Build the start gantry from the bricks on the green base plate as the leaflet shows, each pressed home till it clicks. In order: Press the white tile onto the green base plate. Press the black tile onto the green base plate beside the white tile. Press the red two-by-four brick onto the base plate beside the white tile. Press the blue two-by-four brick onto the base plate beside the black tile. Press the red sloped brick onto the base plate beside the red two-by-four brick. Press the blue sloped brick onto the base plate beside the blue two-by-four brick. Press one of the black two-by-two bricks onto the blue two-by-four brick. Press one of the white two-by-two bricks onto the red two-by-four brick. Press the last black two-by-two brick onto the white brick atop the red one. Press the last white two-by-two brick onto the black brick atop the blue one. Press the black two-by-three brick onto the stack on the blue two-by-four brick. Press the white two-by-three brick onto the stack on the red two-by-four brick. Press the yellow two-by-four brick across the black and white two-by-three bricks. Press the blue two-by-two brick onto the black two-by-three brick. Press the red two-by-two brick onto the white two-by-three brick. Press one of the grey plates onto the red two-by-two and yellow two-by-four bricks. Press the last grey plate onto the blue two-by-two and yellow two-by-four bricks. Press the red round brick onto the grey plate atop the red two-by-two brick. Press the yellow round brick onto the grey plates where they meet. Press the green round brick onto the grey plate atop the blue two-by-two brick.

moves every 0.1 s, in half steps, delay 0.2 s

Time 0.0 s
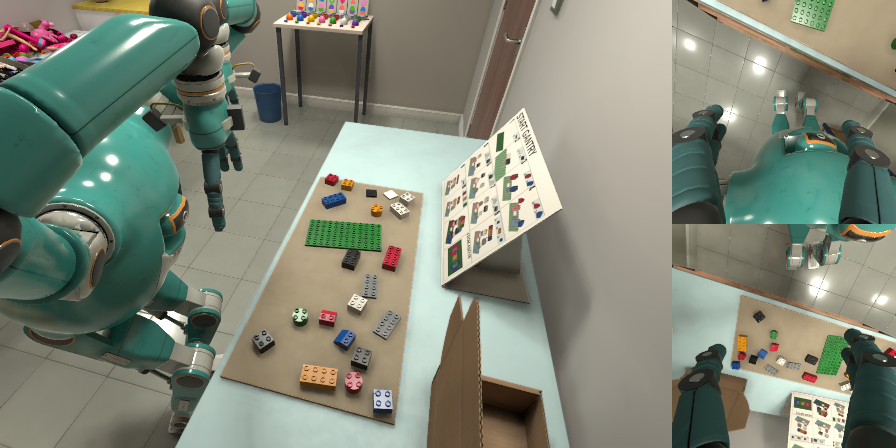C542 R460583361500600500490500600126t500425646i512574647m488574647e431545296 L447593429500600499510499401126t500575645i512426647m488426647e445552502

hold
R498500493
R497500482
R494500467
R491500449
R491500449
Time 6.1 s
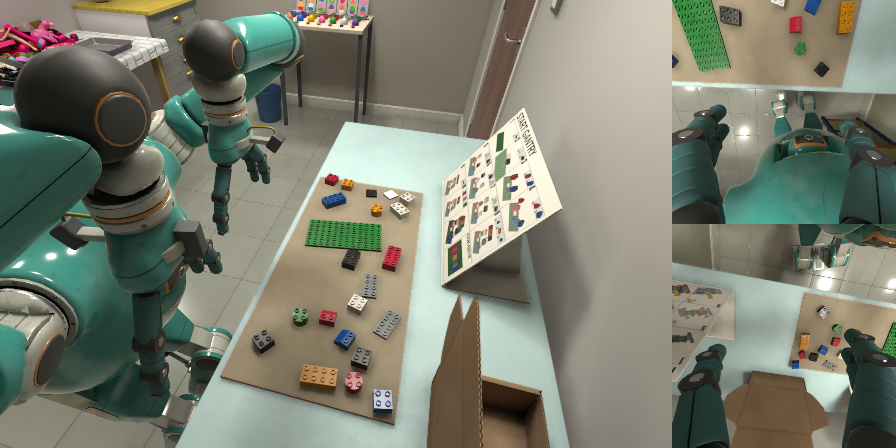C542 R462583304500600500504500600126t500425646i512574647m488574647e424551247 L466594371500600499473499404121t500570646i512432647m488432647e477553442

L566534574500518500500t500495500i500511500m500511500
L569534573500518500500t500495500i500511500m500511500e487542567
L570534575502518501500t500494500i500511500m500511500e482538563
L570536575501518498500t500492500i500511500m500511500e479538558
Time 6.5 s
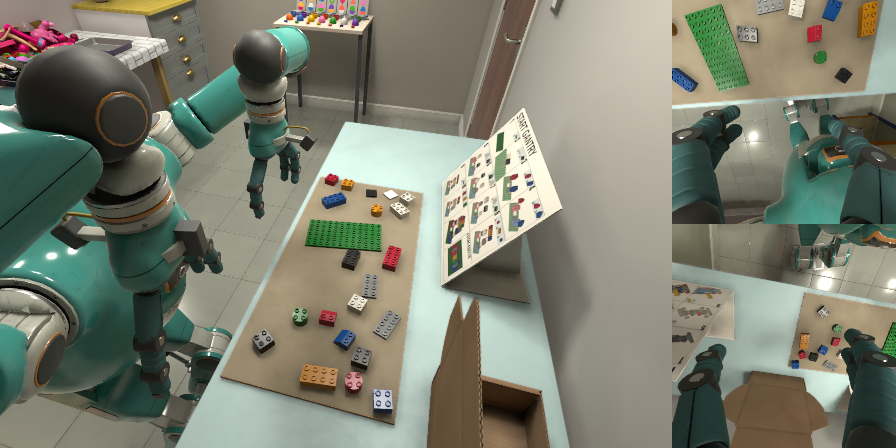C542 R462583305500600500504500600126t500425646i512574647m488574647e424551247 L479601385500600499462499407095t500558646i512446647m488446647e477563457

L569538573501518498500t500492500i500511500m500511500e479536552
L568538575500518500500t500491500i500512500m500512500
L568538575500518500500t500491500i500510500m500510500
L569538573501520498500t500491500i500505500m500505500
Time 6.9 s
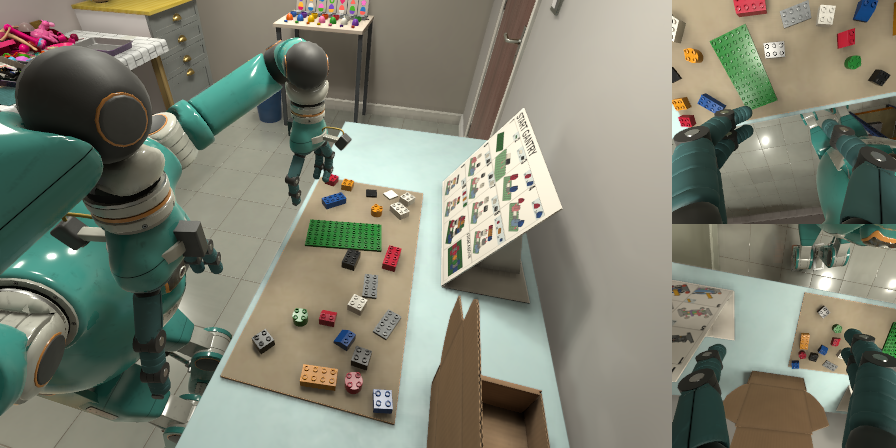C542 R462583304500600500504500600126t500425646i512574647m488574647e424551247 L494609402500600499450499413074t500551646i512459647m488459647e473571470

L569540573501520498500t500491500i500504500m500504500
L567542572501518498500i500501500m500501500
L567542572501518498500t500495499i500506499m500506499
L569542573501518498500i500501500m500501500
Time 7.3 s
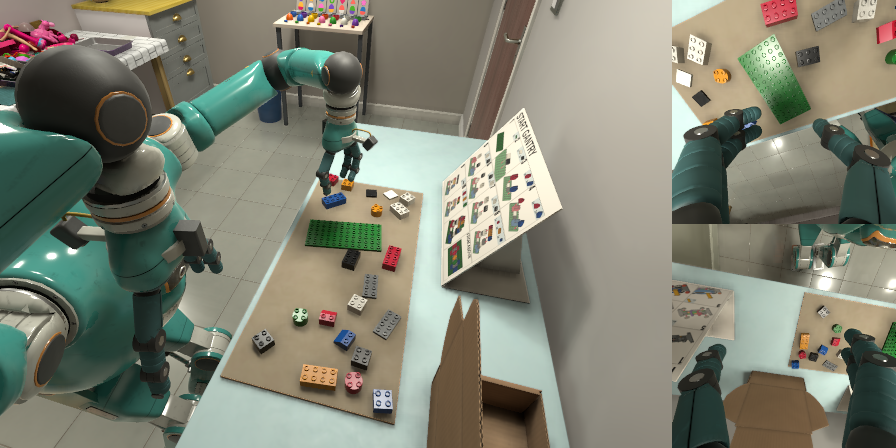C542 R462583304500600500504500600126t500425646i512574647m488574647e424551247 L508617418500600500438500421055t500540646i512467647m488467647e469578478

L568544570501518498500t500495499i500504499m500504499e498516508
L568544570501518498500t500488497i500507498m500507498e501512503
L567544572501518498500t500497500i500498500m500498500
L567546572501518498500t500501501
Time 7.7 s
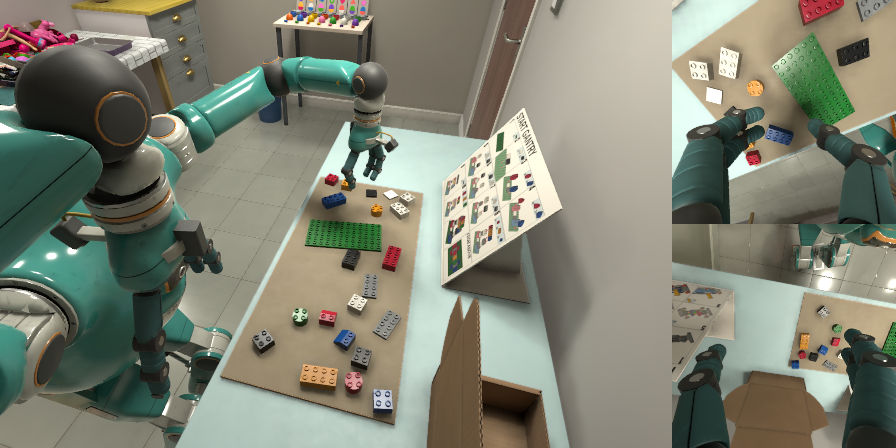C542 R462583305500600500504500600126t500425646i512574647m488574647e424551247 L523627434500600500429500430047t500535645i512471647m488471647e467583481

L568546570501518498500i500495501m500495501
L563546567501518498500
L556542560503516499500
L541534543503510499500
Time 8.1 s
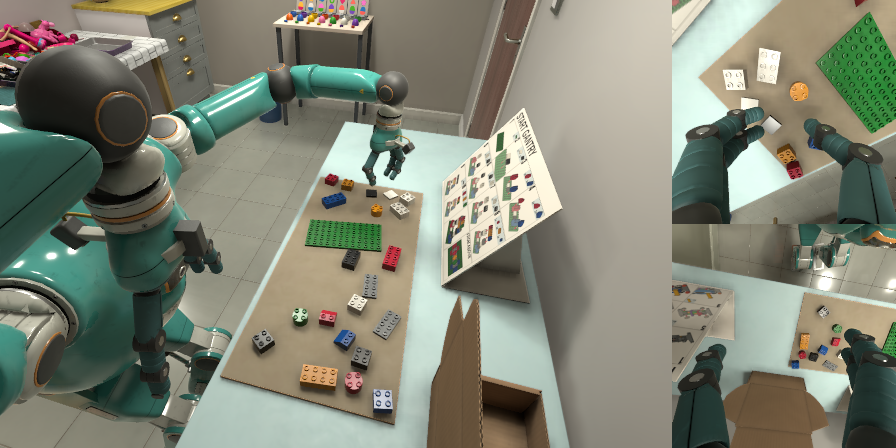C542 R462583304500600500504500600126t500425646i512574647m488574647e424551247 L537636450500600500420500440044t500531645i512470646m488470646e470588479

L524524523501506498500
L510512509
L503504503
L500500500500500500500
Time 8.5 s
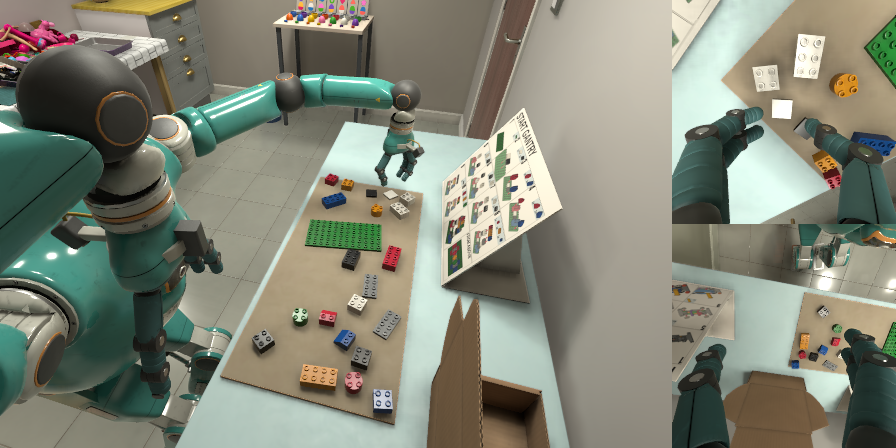C542 R462583304500600500504500600126t500425646i512574647m488574647e424551247 L546644460500600500415500447045t500532646i512469646m488469646e474592476

hold
L500502500t500496500i500504500m500504500
L499516504t500488500i500512500m500512500
L496532505t500488500
L496544507500498500500t500488500i500512500m500512500
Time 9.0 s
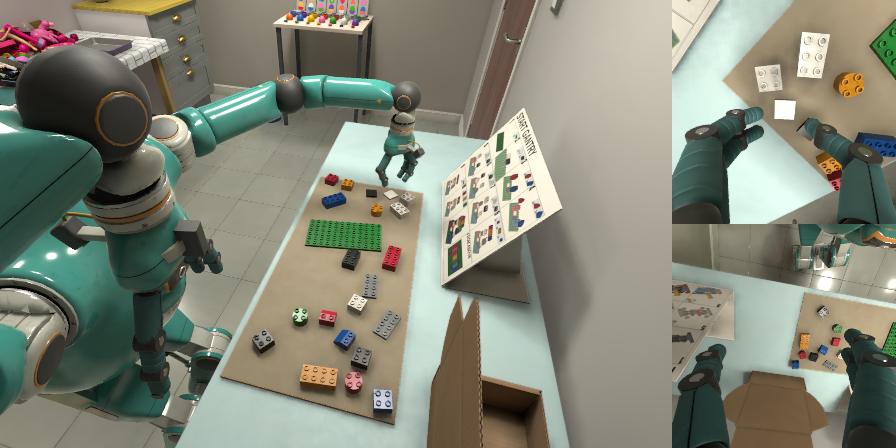C542 R462583304500600500504500600126t500425646i512574647m488574647e424551247 L546645460500600500415501447044t500531646i512470646m488470646e474592476

L498548506t500497499i500502499m500502499
L499538502t500494498i500504499m500504499
L498526499t500499500i500501500m500501500
L498512499t500496500i500503500m500503500
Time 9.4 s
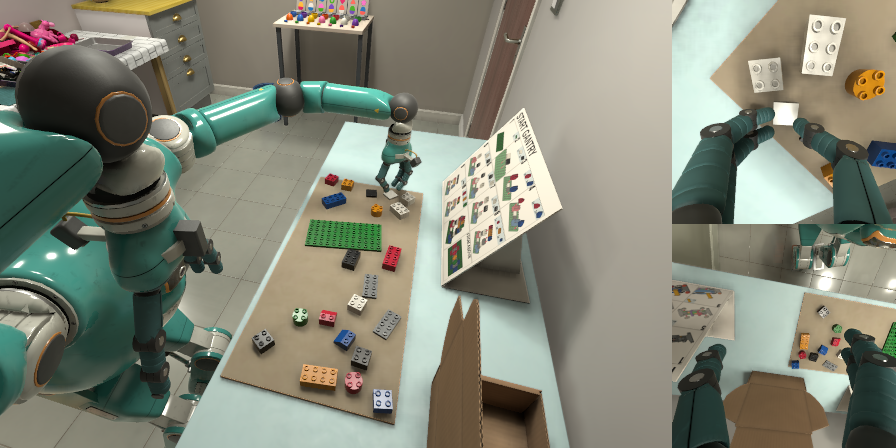C542 R462583305500600500504500600126t500425646i512574647m488574647e424551247 L546653462501600501416501446019t500518645i512482646m488482646e473595477

Lt500496499i500503499m500504499
Lm500504499
Li500503499
L502506501
hold
L500506500
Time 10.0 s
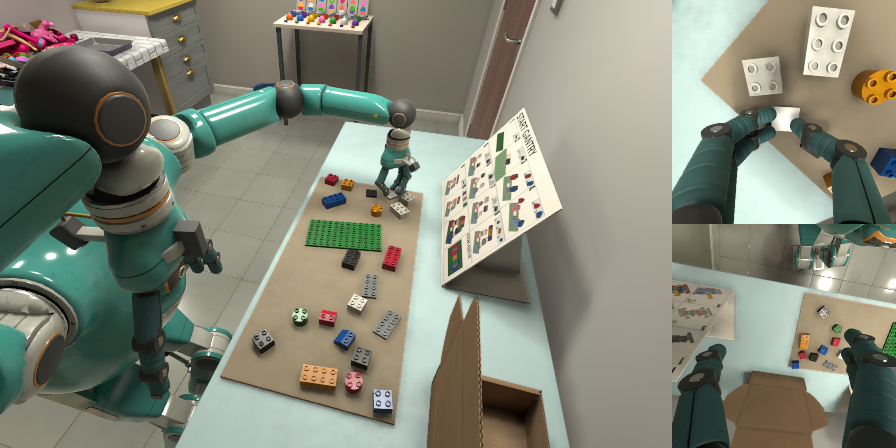C542 R462583304500600500504500600126t500425646i512574647m488574647e424551247 L546656461501600500415501447014t500516644i512484646m488484646e473597477

hold
hold
L500504500
hold
L500502500
hold
hold
L500500500
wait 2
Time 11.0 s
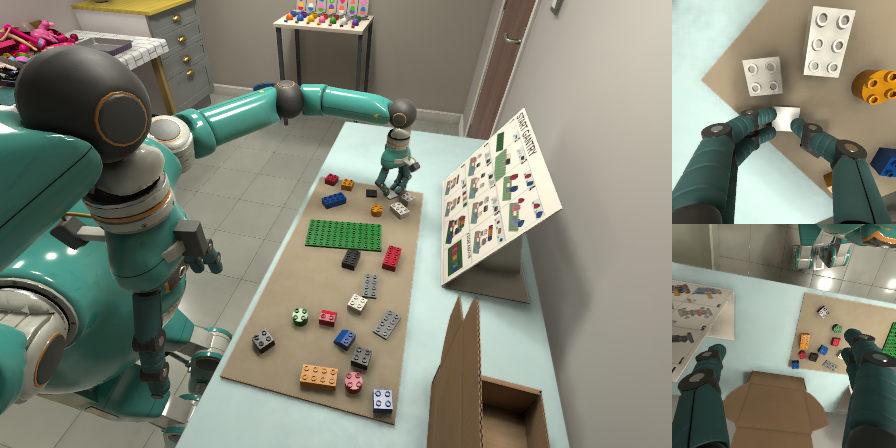C542 R462583304500600500504500600126t500425646i512574647m488574647e424551247 L546656461501600501415501447014t500516644i512484646m488484646e473596477

L500498500
hold
L500496500
L500494500
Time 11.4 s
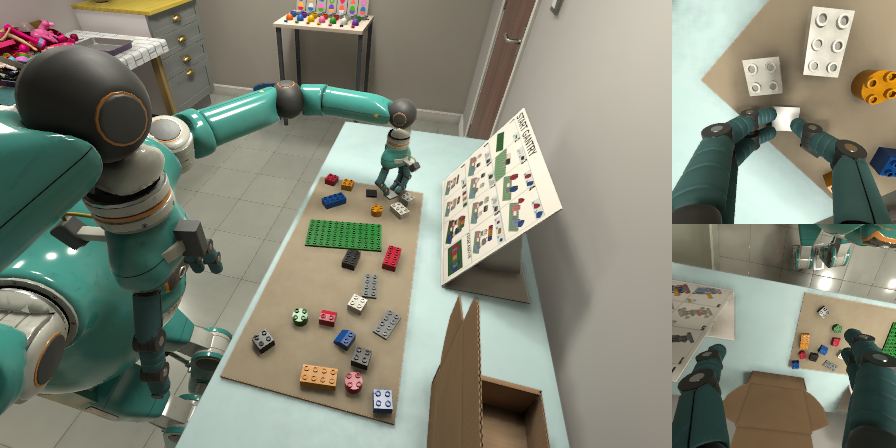C542 R462583304500600500504500600126t500425646i512574647m488574647e424551247 L546656461501600501415501447014t500516644i512484646m488484646e473596477

L500486500
L497476497500498500500
L485466481500488500500
L469462458500474500500
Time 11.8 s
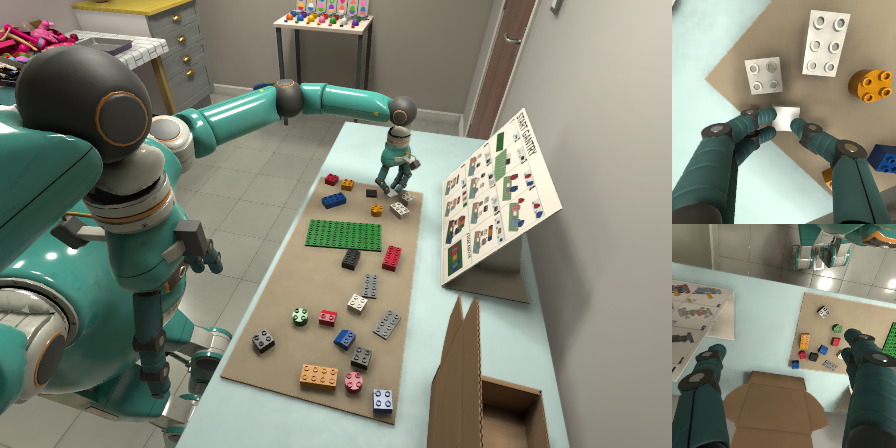C542 R462583304500600500504500600126t500425646i512574647m488574647e424551247 L546653461501600500416501446014t500516644i512484646m488484646e473596477

L452468434499460502500
L438480419499450502500
L434490411500446500500e488484511
L434498411499446502500e494486504
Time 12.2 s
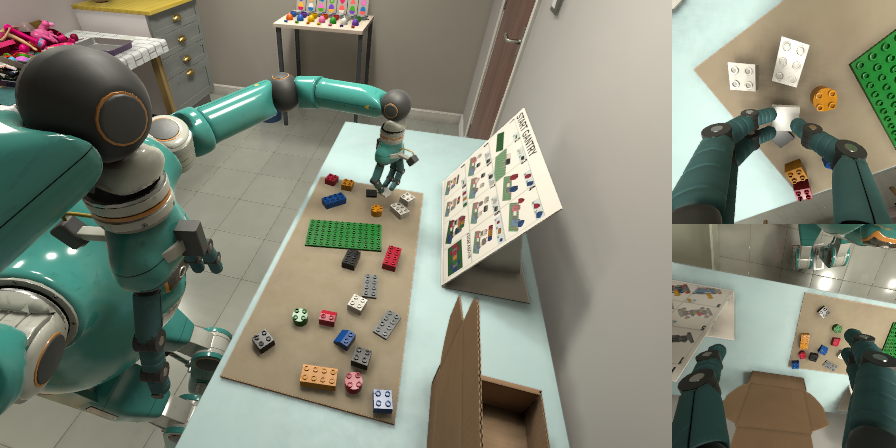C542 R462583304500600500504500600126t500425646i512574647m488574647e424551247 L538646450500600500430501429014t500516644i512484646m488484646e470592480

L434508411499446502500
L437520416499446502500
L443524423499450502500
L451524436499460502500
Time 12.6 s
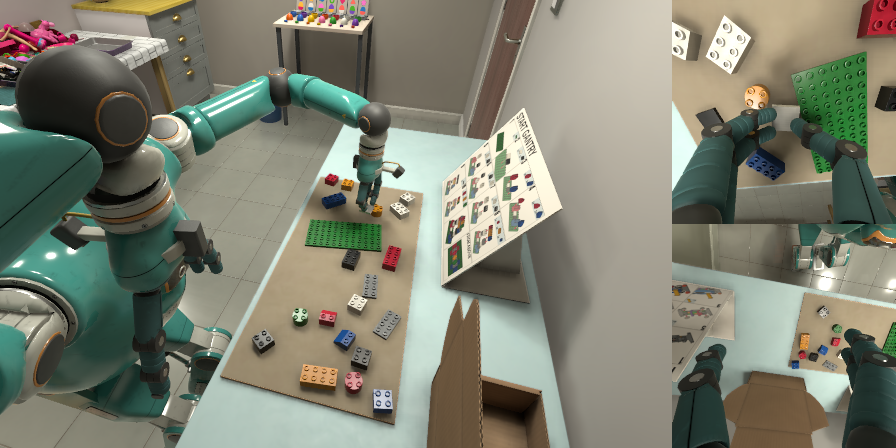C542 R462583304500600500504500600126t500425646i512574647m488574647e424551247 L524647431501600501463501407014t500516644i512484646m488484646e469590481

L466518455500472500500
L481514475500482500500
L492512487
L497508495
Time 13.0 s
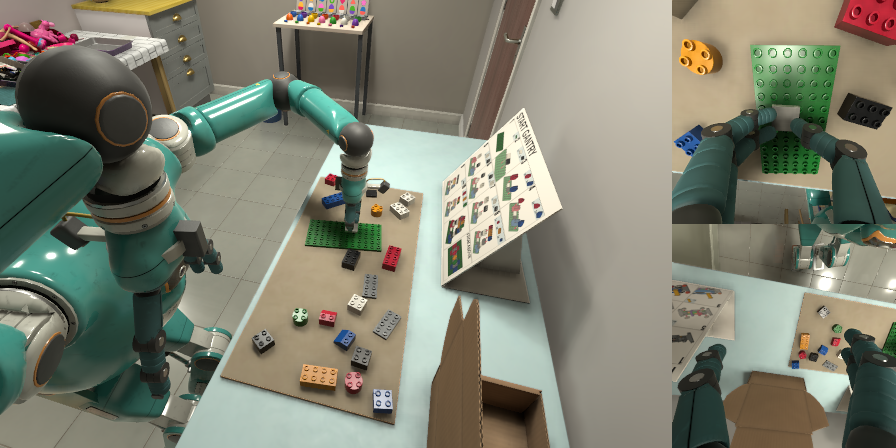C542 R462583304500600500504500600126t500425646i512574647m488574647e424551247 L515651419501600501488501401014t500516644i512484646m488484646e471592479

L500504500
hold
hold
hold
hold
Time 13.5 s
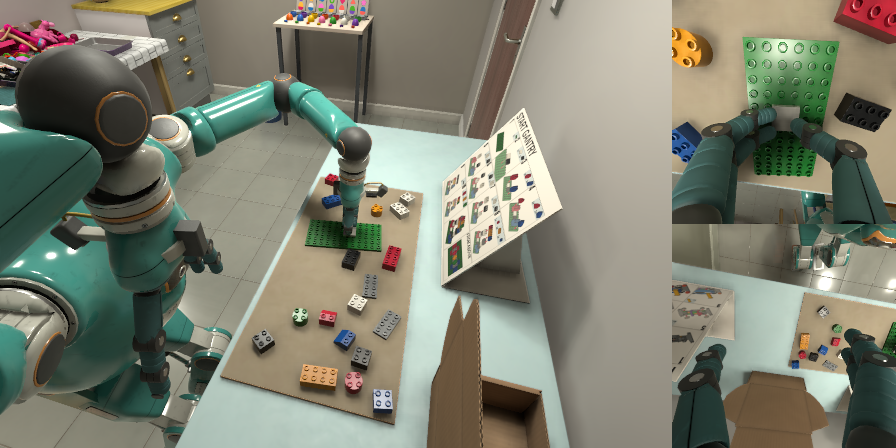C542 R462583304500600500504500600126t500425646i512574647m488574647e424551247 L514653418500600501490501400014t500516644i512484646m488484646e472593478

L503500499500498500500
L504500495
hold
hold
L500504500
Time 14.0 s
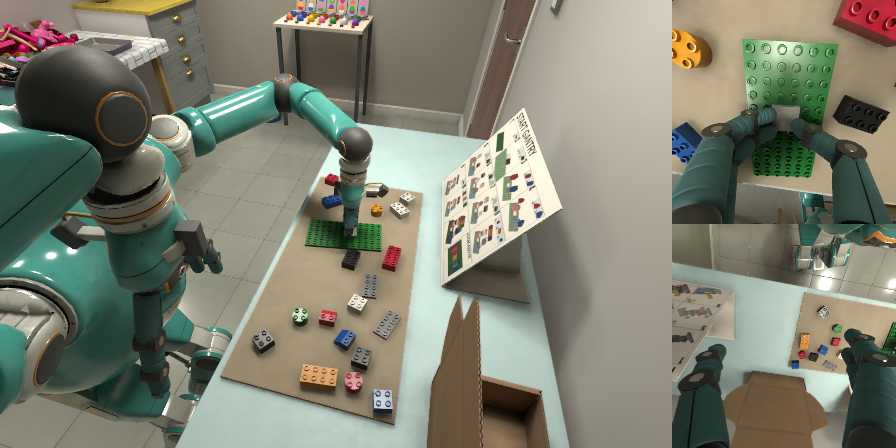C542 R462583304500600500504500600126t500425646i512574647m488574647e424551247 L515653417500600501491501400014t500516644i512484646m488484646e472593478

L500508500
L500512500
L500518500
L497524501
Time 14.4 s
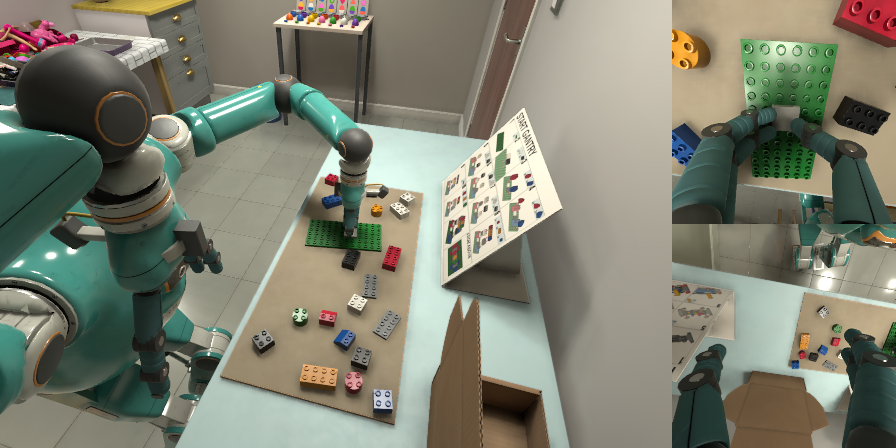C542 R462583304500600500504500600126t500425646i512574647m488574647e424551247 L515653417500600501491501400014t500516644i512484646m488484646e472593478

L499526502
hold
hold
hold
L497510501t500498500i500501500m500501500
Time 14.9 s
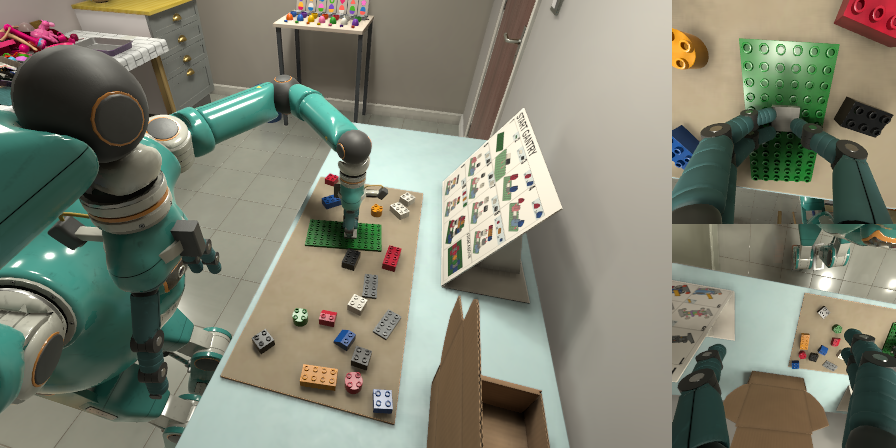C542 R462583304500600500504500600126t500425646i512574647m488574647e424551247 L515654417501600501491501400014t500516644i512484645m488484645e472594478

L497494501t500506501i500495501m500495501
L497482501t500514501i500488501m500488501
L501472504t500516501i500486501m500486501
L510464522
L519460546e481476519
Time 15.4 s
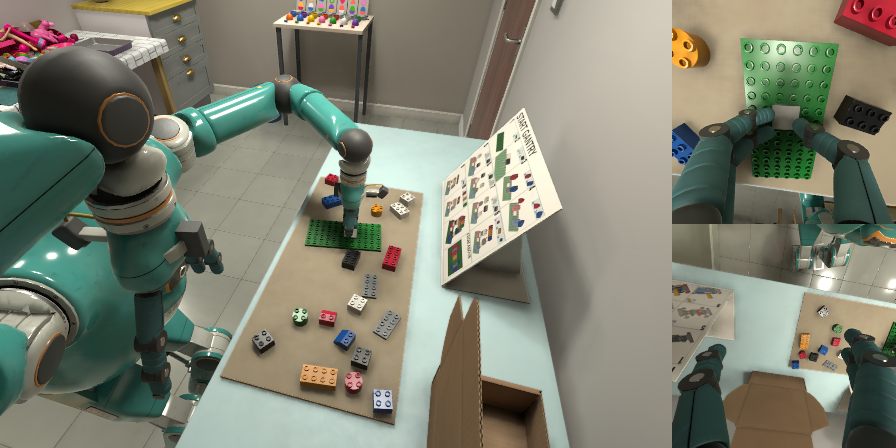C542 R462583304500600500504500600126t500425646i512574647m488574647e424551247 L514653417500600501491501400023t500521645i512480646m488480646e472593478

L526472567500498500500e471478524
L530486583
L534496591500498500500i500499500m500499500
L535500593500496500500
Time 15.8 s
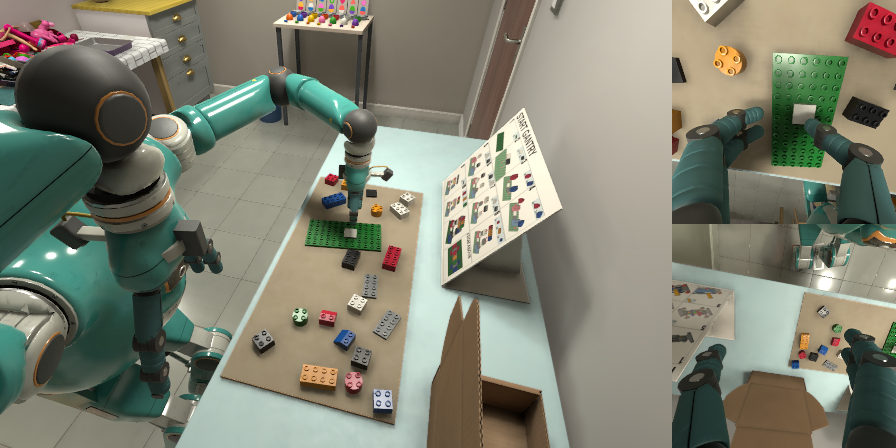C542 R462583304500600500504500600126t500425646i512574647m488574647e424551247 L518645426500600501492501400045t500532645i512470647m488470647e468589481

L536506591
L536510590500498500500
L531514586
L527516574501498498500
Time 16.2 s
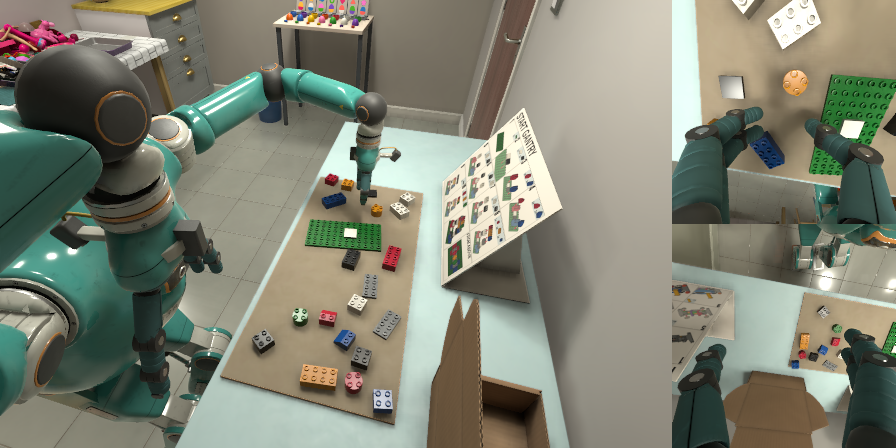C542 R462583305500600500504500600126t500425646i512574647m488574647e424551247 L525645446500600500494500400045t500532645i512469647m488469647e463589486

L519516550
L512514529
L505510512
hold
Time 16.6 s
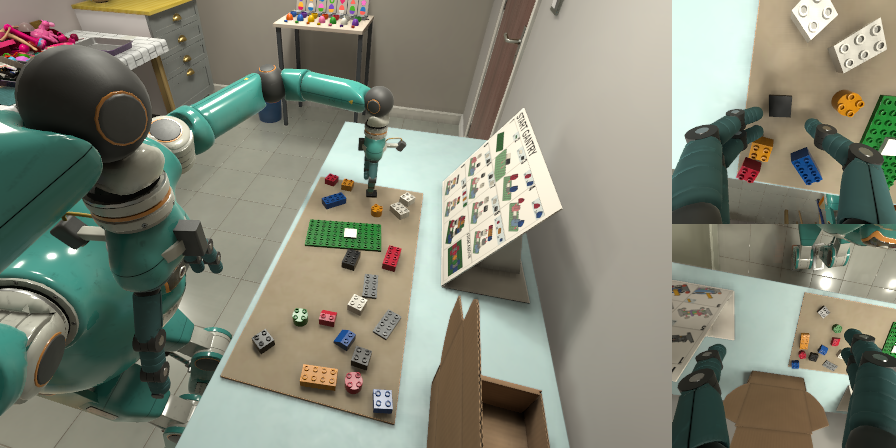C542 R462583305500600500504500600126t500425646i512574647m488574647e424551247 L531648462500600500495500400045t500532645i512469647m488469647e461590487

hold
hold
hold
L501508498500498500500t500496500i500504500m500504500
L501518498t500488500i500512500m500512500
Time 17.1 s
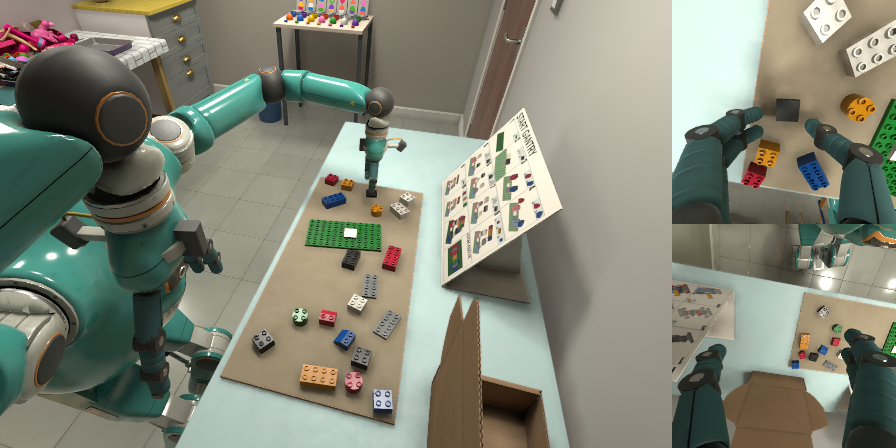C542 R462583304500600500504500600126t500425646i512574647m488574647e424551247 L531650463500600501495501400045t500532645i512469647m488469647e461591488

L501526498i500512500m500512500
L499526497t500488500i500512500m500512500
L499522497t500498499i500502499m500502499
L501514498t500495499i500504499m500504499
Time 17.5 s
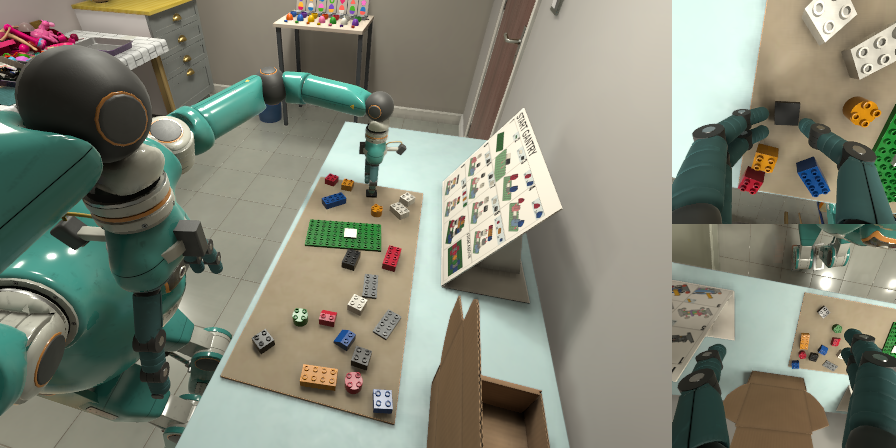C542 R462583304500600500504500600126t500425646i512574647m488574647e424551247 L531653463500600501496501400028t500523645i512478647m488478647e461592487

L500508500t500499500i500501500m500501500
Lt500497500i500503500m500503500
Lt500496499i500504499m500504499
L499504502
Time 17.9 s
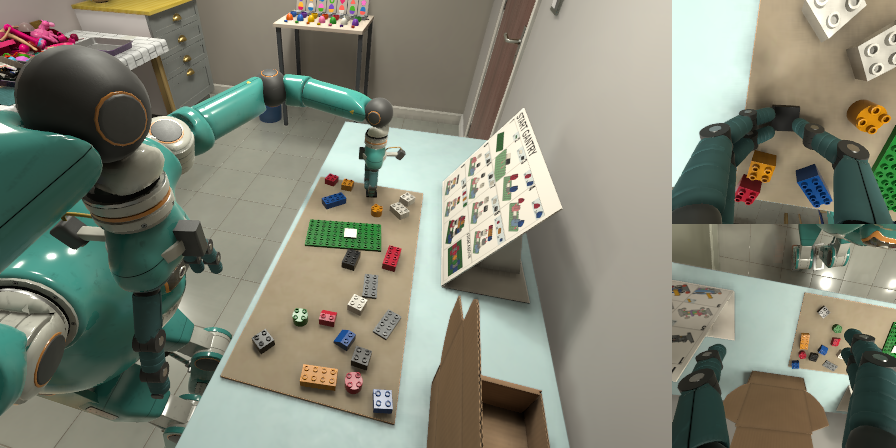C542 R462583304500600500504500600126t500425646i512574647m488574647e424551247 L531656463500600501496501400018t500518645i512482646m488482646e461593488

hold
Lt500497499
hold
hold
L500502500
hold
hold
L500500500
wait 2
L499498502
hold
L500498500
hold
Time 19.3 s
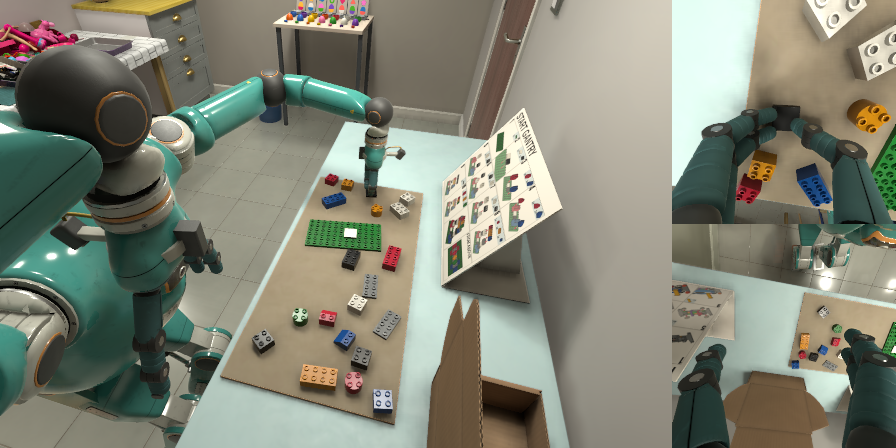C542 R462583304500600500504500600126t500425646i512574647m488574647e424551247 L531655463500600501496501400014t500516644i512484646m488484646e461593488

L500496500
L500494500
L501486498e500488500
L498476493
L485468474
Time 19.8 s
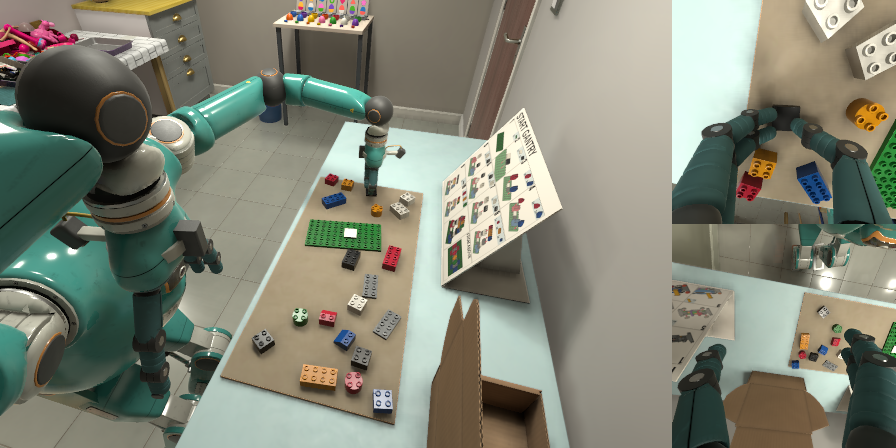C542 R462583304500600500504500600126t500425646i512574647m488574647e424551247 L531654463500600501496501400014t500516644i512484646m488484646e461593488

L470470450
L460474430500502500500
L454482420
L454492416499504502500
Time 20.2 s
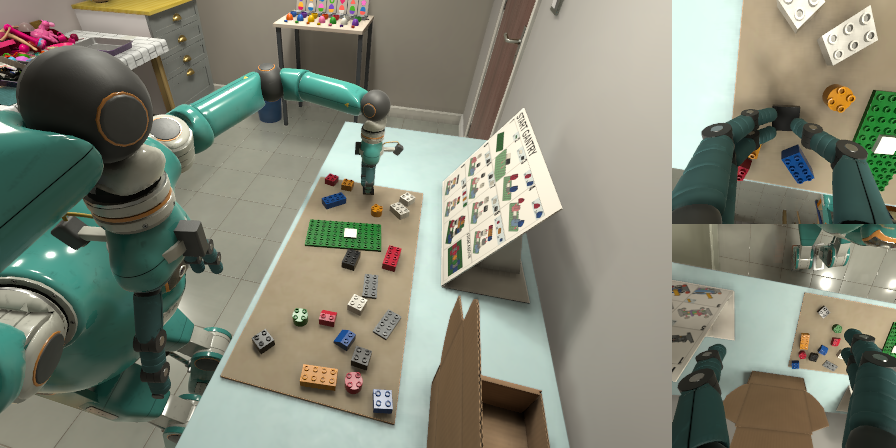C542 R462583304500600500504500600126t500425646i512574647m488574647e424551247 L527648455500600501496501400014t500516644i512484646m488484646e460590488

L452502415
L452508415
L452512415500502500500e521500481
L456514423500504500500e523500480
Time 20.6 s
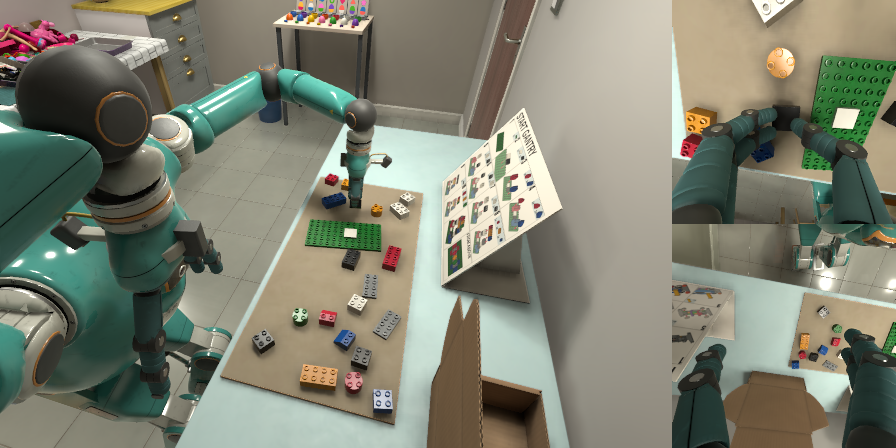C542 R462583304500600500504500600126t500425646i512574647m488574647e424551247 L517647437500600501493501400014t500516644i512484646m488484646e462589487

L461514433
L474512452
L485510470
L492510487
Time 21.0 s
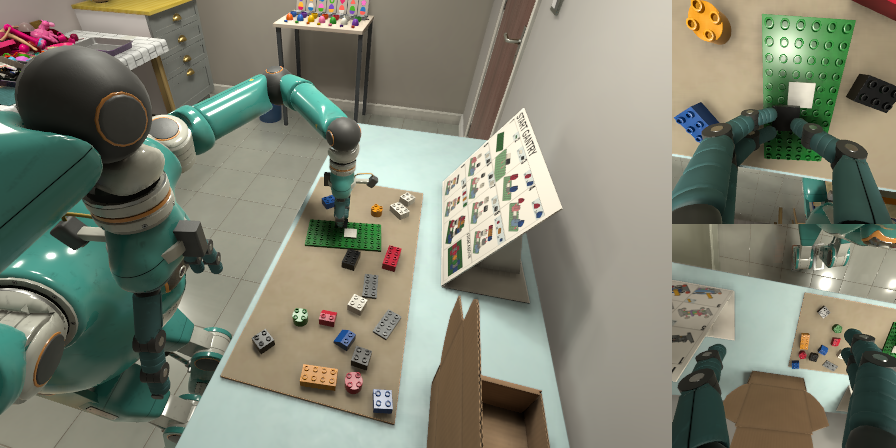C542 R462583304500600500504500600126t500425646i512574647m488574647e424551247 L508650421500600501491501400014t500516644i512484646m488484646e466590483

L497508497
hold
L502502501
hold
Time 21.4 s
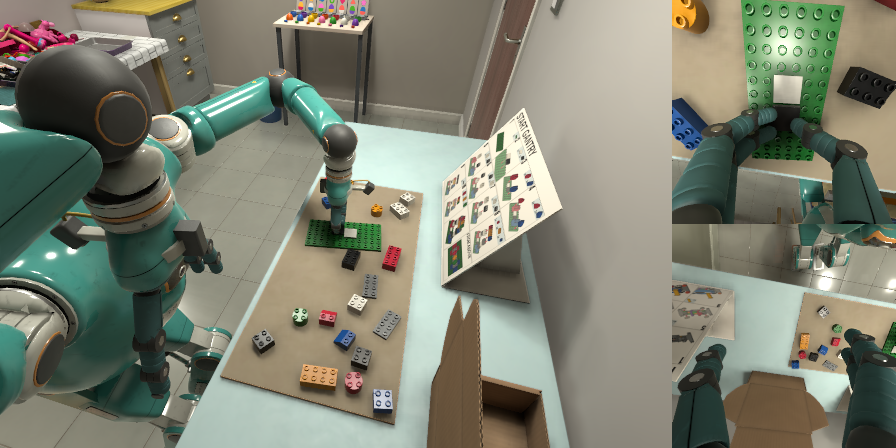C542 R462583304500600500504500600126t500425646i512574647m488574647e424551247 L507652418500600501492501400014t500516644i512484646m488484646e468591481

hold
hold
L498504499500502500500
L498506499
L500508500
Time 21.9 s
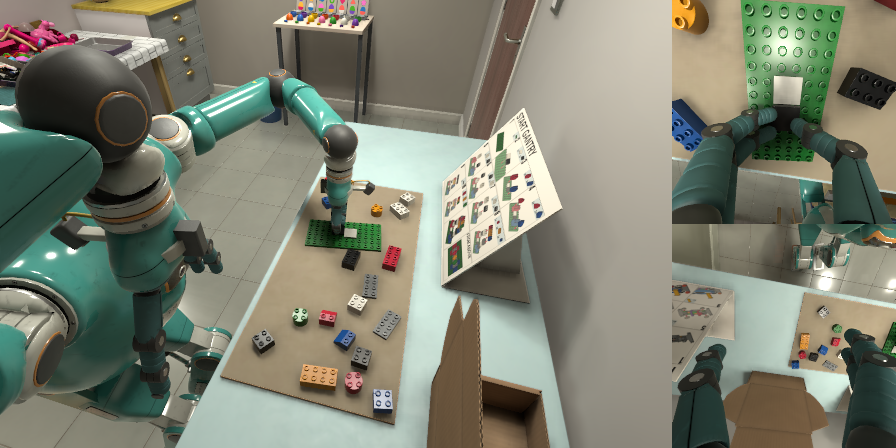C542 R462583304500600500504500600126t500425646i512574647m488574647e424551247 L507652418500600501491501400014t500516644i512484646m488484646e468591481

L500508500
L500512500
L500518500
L500522500502500501500
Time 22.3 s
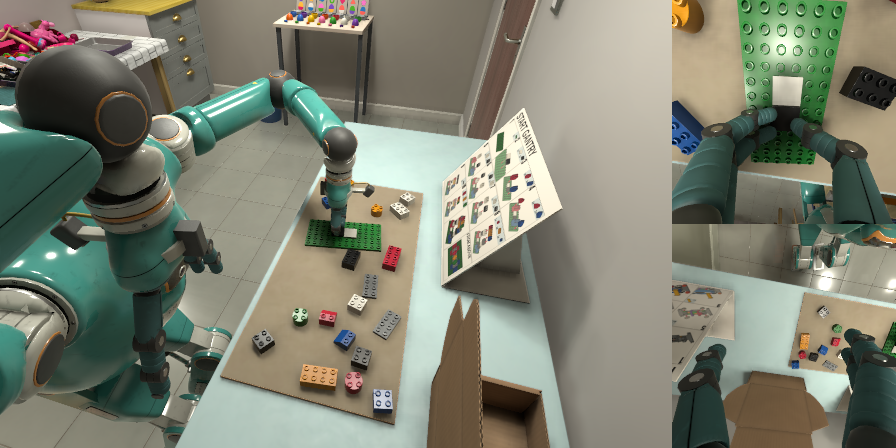C542 R462583304500600500504500600126t500425646i512574647m488574647e424551247 L507653418500600501491501400014t500516644i512484646m488484646e468592481

L499524502
L499524502
hold
hold
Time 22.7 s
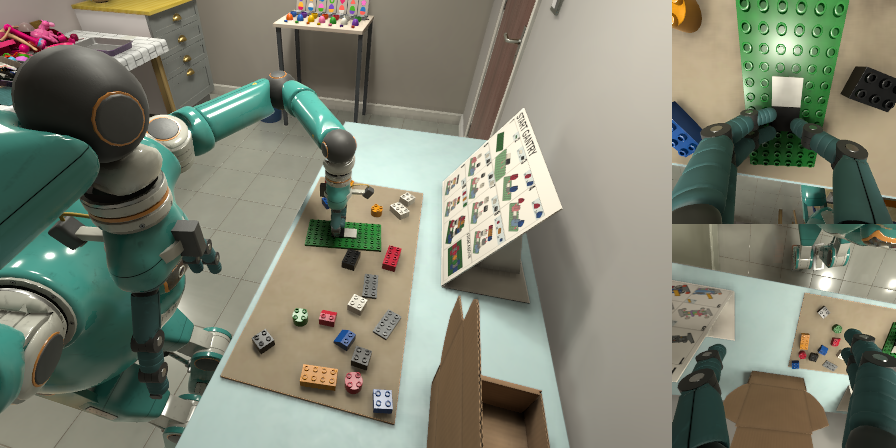C542 R462583304500600500504500600126t500425646i512574647m488574647e424551247 L507654418501600501491501400015t500516644i512484645m488484645e469592481

L499508502t500501501i500499501m500499501
L499494502t500517503i500483503m500483503
L499482502t500531503i500468503m500471503
L503472499t500538501i500463500m500466501
L519464485500504500500t500528499i500473498m500472498
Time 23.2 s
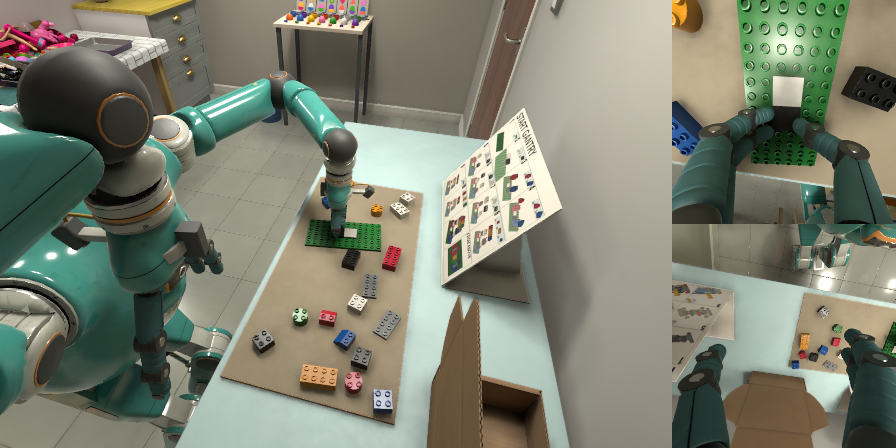C542 R462583304500600500504500600126t500425646i512574647m488574647e424551247 L507653418500600501491501400030t500524646i512476648m488476647e469592481

L541462471500510500500
L560474458500516500500e543492451
L574488448500518500500
L582500442500518500500m500499500
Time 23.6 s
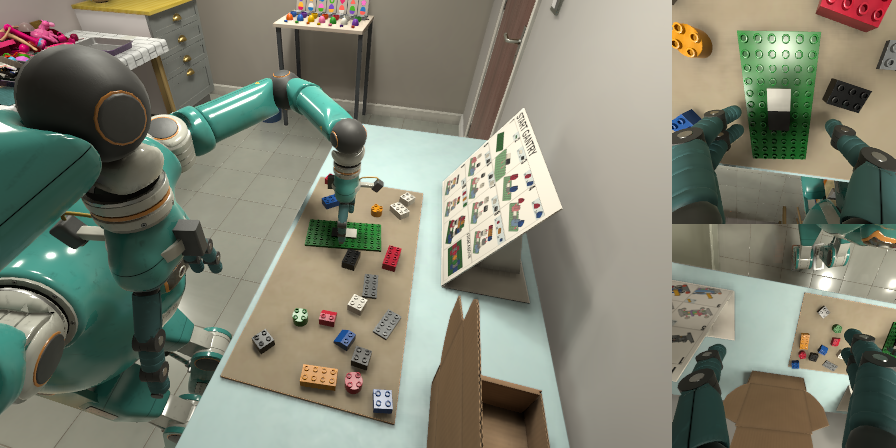C542 R462583305500600500504500600126t500425646i512574647m488574647e424551247 L512646414500600501486501401094t500556646i512445647m488445647e472590478

L581506444498518499500
L574512448499518497500
L565514454501516498500
L546516469501512498500
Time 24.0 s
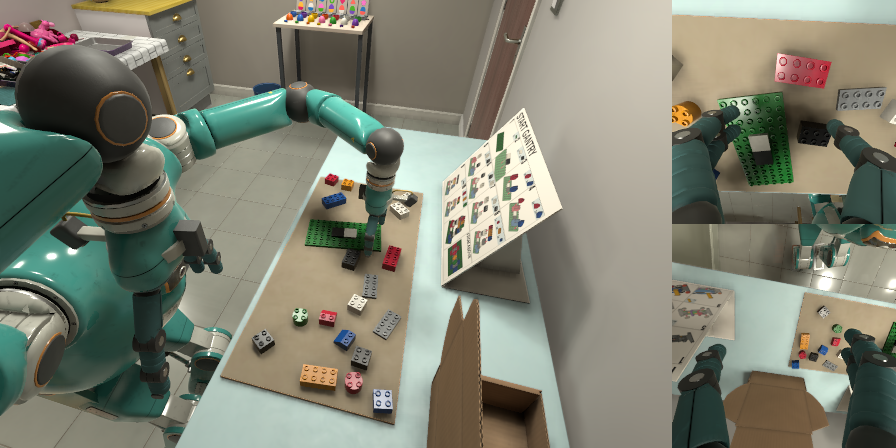C542 R462583304500600500504500600126t500425646i512574647m488574647e424551247 L530646402499600500472500404097t500557646i512444646m488443646e483592462

L526516483
L511510493498502499500
hold
hold
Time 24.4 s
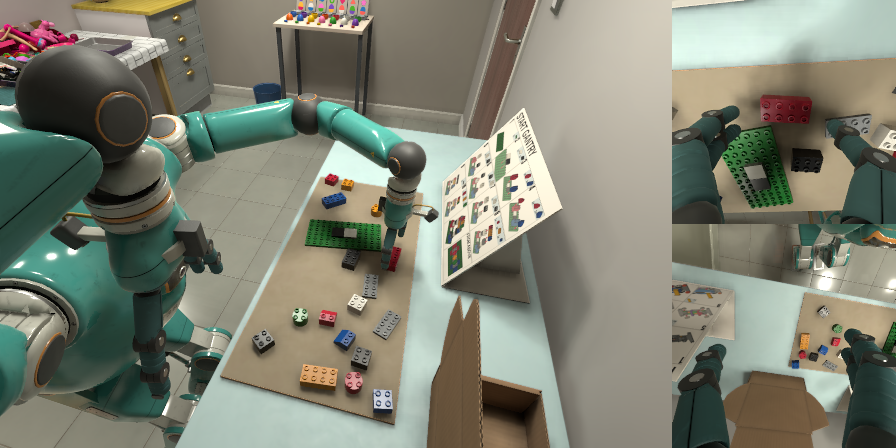C542 R462583304500600500504500600126t500425646i512574647m488574647e424551247 L538650397500600501466501406097t500558646i512444646m488443646e488594451

hold
L501512498t500495500i500505500m500505500
L503524497t500488500i500512500m500512500
L501528498i500513500m500512500
L501522498t500492500i500512500m500512500
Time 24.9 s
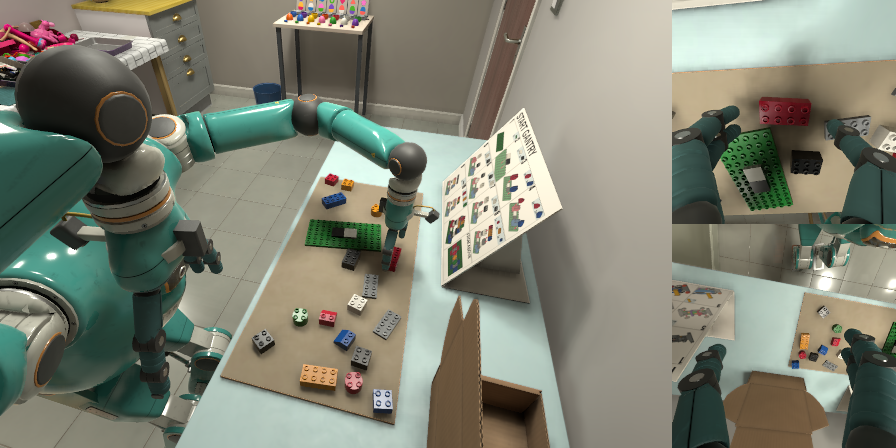C542 R462583304500600500504500600126t500425646i512574647m488574647e424551247 L538650396500600500465500406095t500557646i512444646m488444646e489595451

L500514500t500496500i500512500m500512500
Lt500497500i500511500m500512500
Lt500495500i500505500m500505500
Lt500493500i500505500m500505500
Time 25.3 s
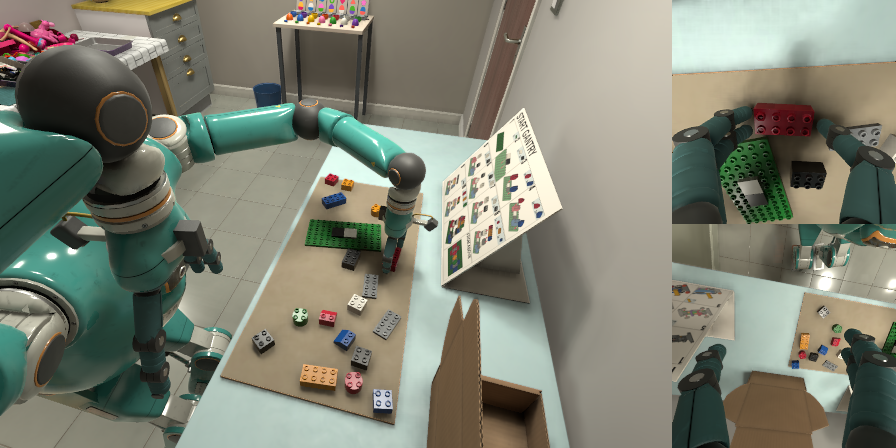C542 R462583304500600500504500600126t500425646i512574647m488574647e424551247 L539655396500600500465500406069t500546646i512459646m488459646e489597451

Lt500500499i500501500m500501500
Lt500492499i500508499m500508499
Lt500483497i500515497m500515497
Lt500475495i500519496m500519496
